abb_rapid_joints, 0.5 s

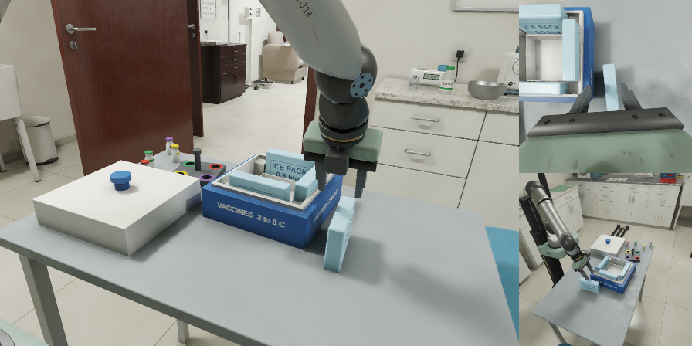R joints 54 27 22 106 10 29 -45, 530 -291 930, 42 1 -91, 3 -100 1, 53. Torso joints 467. Camera -23 -378 1190, 84 37 -40, 41 -91 3
MoveAbsJ [53.8,27.1,21.9,106.1,10.1,28.5,-45.4], vmax, fine, tool0;
g_MoveTo 52.7;
Set_torso [467.2];

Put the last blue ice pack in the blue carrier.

MoveAbsJ [57.0,28.6,22.9,107.2,10.6,27.6,-49.5], vmax, fine, tool0;
